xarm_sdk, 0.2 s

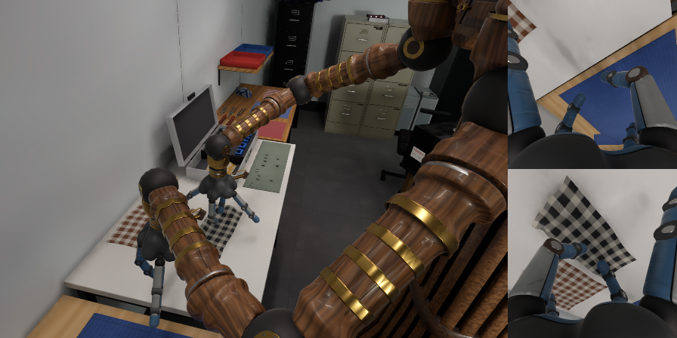R 626 -134 893, 0 0 -100, 4 100 0, 34, tips 0 -27 179, 144 0 159, 0 27 179, -146 0 157. L 653 206 965, 0 0 -100, -98 -20 0, 50, tips 0 35 179, 146 0 157, 0 -34 179, -143 0 160. Base. Camera 363 699 1640, 14 -84 -53, -98 -20 6
right.set_servo_cartesian([626.4, -133.8, 893.4, -179.8, 0.1, 177.6])
right.set_gripper_position(147)
right.move_thumb(0.0, -26.6, 178.7)
right.move_index(144.0, 0.0, 159.4)
right.move_middle(0.2, 26.9, 178.9)
right.move_ring(-145.7, 0.1, 157.4)
left.set_servo_cartesian([652.7, 205.5, 964.9, -179.8, 0.0, -78.2])
left.set_gripper_position(216)
left.move_thumb(0.0, 34.8, 178.7)
left.move_index(146.3, 0.0, 157.4)
left.move_middle(-0.2, -34.4, 178.7)
left.move_ring(-143.3, 0.0, 160.0)
base.move(0.0, 0.0, 0.0)

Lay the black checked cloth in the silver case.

right.set_servo_cartesian([626.0, -133.9, 889.6, -179.8, 0.1, 177.6])
right.set_gripper_position(181)
right.move_thumb(0.0, -30.6, 178.7)
right.move_index(146.5, 0.0, 157.7)
right.move_middle(0.2, 30.9, 178.9)
right.move_ring(-145.7, 0.1, 157.3)
left.set_servo_cartesian([652.6, 205.6, 964.9, -179.8, 0.0, -78.2])
left.move_thumb(0.0, 34.9, 178.7)
left.move_index(145.6, 0.0, 157.3)
left.move_middle(-0.2, -33.8, 178.7)
left.move_ring(-147.1, 0.0, 156.2)
base.move(0.0, -0.2, 0.0)
